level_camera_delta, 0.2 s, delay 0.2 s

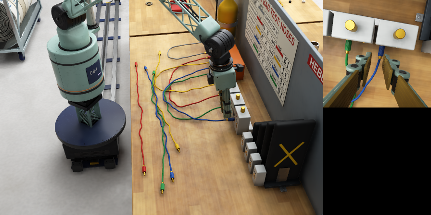R 234 1008 1148, 15 99 1, 11 0 -99, 28. Base. Camera 1895, -3 65 76, 100 4 0

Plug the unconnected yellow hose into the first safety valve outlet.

R455480575500478501500 B500500500
